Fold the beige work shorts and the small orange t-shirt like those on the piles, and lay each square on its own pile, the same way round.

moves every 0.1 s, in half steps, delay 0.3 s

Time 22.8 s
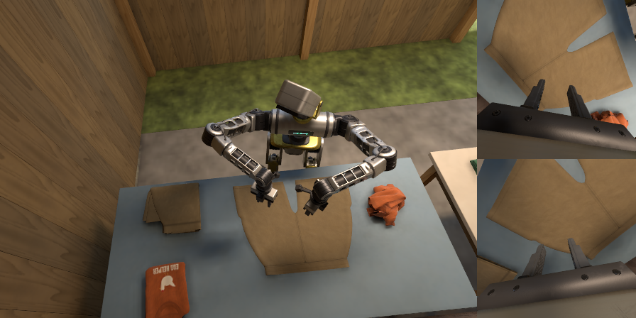C559 R508809373502600491586494449045e453744426 L558800359493600502563502578044e625746391

R553520530510512493500 L525518479501464502500
R553520530512512492500 L523520477501464502500
R553520530512514492500 L525520479503464501500
R555522529513514494500 L525518479503464501500
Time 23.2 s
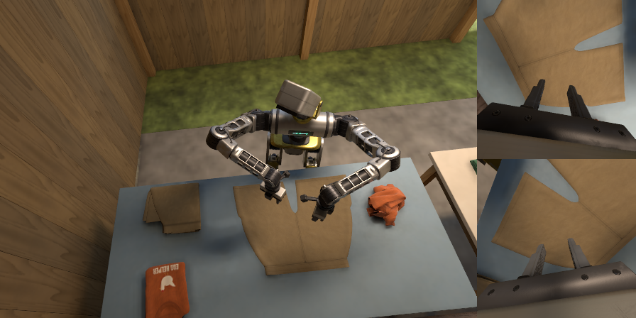C559 R519814379507600500580495440045e458744421 L563804354492600501539502592044e629747391

R555520529513514494500 L523520480501464502500e511500502
R555520529512514492500 L523520480501464502500
R555520529512514492500 L521520481499464503500
R551518526512512492500 L520520482499466503500
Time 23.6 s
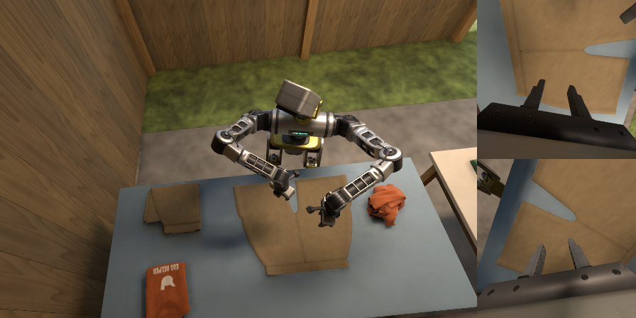C559 R531819386512599508573497432045e463745416 L569808349490600500512501599044e632749391

R532510515e519502490 L512512490500478500500
R511504505502502499500
hold
hold
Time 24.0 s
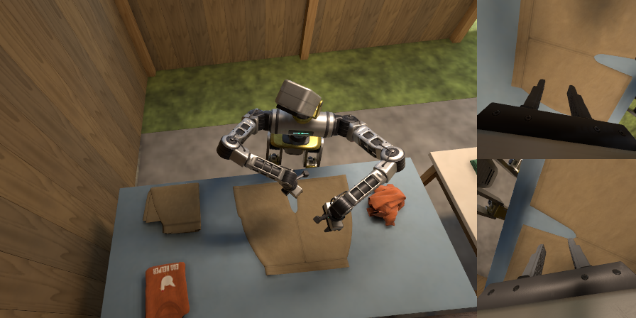C559 R542822391518597515566499425045e469747411 L573812346489599498488500599044e635750392

R524508511502506496500 L509508492498484501500
R548518521504512495500 L517518482497468502500
R555520526504512495500 L522524479497464502500
R555520526504514495500 L521524481497464502500
